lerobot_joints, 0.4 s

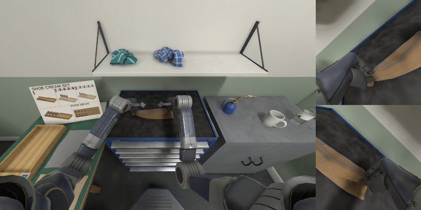R joints -30 34 24 86 -10 -75 -4, 598 -79 1004, 8 4 -100, 99 14 8, 0, tips 16 44 121, 20 58 125, 5 55 124, -12 53 122, -28 55 109. L joints 34 41 -57 91 18 -74 28, 588 155 1005, 9 -4 -100, -100 3 -9, 0, tips 15 -36 125, 22 -51 126, 4 -50 125, -13 -47 122, -27 -49 110. Torso joints 687. Base. Head 0 46. Camera 115 1 1550, 70 0 -72, 0 -100 0
{"right_j1.pos": -29.6, "right_j2.pos": 34.3, "right_j3.pos": 23.7, "right_j4.pos": 85.5, "right_j5.pos": -9.7, "right_j6.pos": -75.1, "right_j7.pos": -4.2, "right_grip.pos": 0, "right_thumb_x.pos": 16.2, "right_thumb_y.pos": 43.9, "right_thumb_z.pos": 121.3, "right_index_x.pos": 20.3, "right_index_y.pos": 57.6, "right_index_z.pos": 124.8, "right_middle_x.pos": 4.5, "right_middle_y.pos": 55.2, "right_middle_z.pos": 123.8, "right_ring_x.pos": -12.4, "right_ring_y.pos": 52.6, "right_ring_z.pos": 121.7, "right_little_x.pos": -27.8, "right_little_y.pos": 54.6, "right_little_z.pos": 109.5, "left_j1.pos": 33.9, "left_j2.pos": 40.8, "left_j3.pos": -56.6, "left_j4.pos": 91.5, "left_j5.pos": 18.0, "left_j6.pos": -74.1, "left_j7.pos": 28.2, "left_grip.pos": 0, "left_thumb_x.pos": 14.8, "left_thumb_y.pos": -35.6, "left_thumb_z.pos": 124.8, "left_index_x.pos": 22.1, "left_index_y.pos": -50.9, "left_index_z.pos": 125.8, "left_middle_x.pos": 3.8, "left_middle_y.pos": -50.4, "left_middle_z.pos": 124.9, "left_ring_x.pos": -12.8, "left_ring_y.pos": -46.9, "left_ring_z.pos": 121.8, "left_little_x.pos": -27.4, "left_little_y.pos": -48.7, "left_little_z.pos": 109.6, "t1.pos": 687.2, "forward.pos": 0.0, "left.pos": 0.0, "turn_left.pos": 0.0, "pan.pos": 0.1, "tilt.pos": 45.7}

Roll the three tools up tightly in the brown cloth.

{"right_j1.pos": -29.6, "right_j2.pos": 34.3, "right_j3.pos": 23.7, "right_j4.pos": 85.5, "right_j5.pos": -9.7, "right_j6.pos": -75.1, "right_j7.pos": -4.2, "right_grip.pos": 0, "right_thumb_x.pos": 16.3, "right_thumb_y.pos": 51.8, "right_thumb_z.pos": 118.3, "right_index_x.pos": 20.0, "right_index_y.pos": 49.6, "right_index_z.pos": 121.8, "right_middle_x.pos": 4.7, "right_middle_y.pos": 53.1, "right_middle_z.pos": 122.7, "right_ring_x.pos": -12.4, "right_ring_y.pos": 52.5, "right_ring_z.pos": 121.7, "right_little_x.pos": -27.7, "right_little_y.pos": 54.5, "right_little_z.pos": 109.5, "left_j1.pos": 32.8, "left_j2.pos": 40.7, "left_j3.pos": -56.4, "left_j4.pos": 89.3, "left_j5.pos": 18.0, "left_j6.pos": -74.6, "left_j7.pos": 29.1, "left_grip.pos": 0, "left_thumb_x.pos": 16.8, "left_thumb_y.pos": -55.8, "left_thumb_z.pos": 117.7, "left_index_x.pos": 20.0, "left_index_y.pos": -38.8, "left_index_z.pos": 121.0, "left_middle_x.pos": 4.4, "left_middle_y.pos": -46.4, "left_middle_z.pos": 122.8, "left_ring_x.pos": -12.7, "left_ring_y.pos": -47.6, "left_ring_z.pos": 121.7, "left_little_x.pos": -27.3, "left_little_y.pos": -48.7, "left_little_z.pos": 109.6, "t1.pos": 687.2, "forward.pos": -0.1, "left.pos": 0.0, "turn_left.pos": 0.0, "pan.pos": 0.2, "tilt.pos": 45.7}
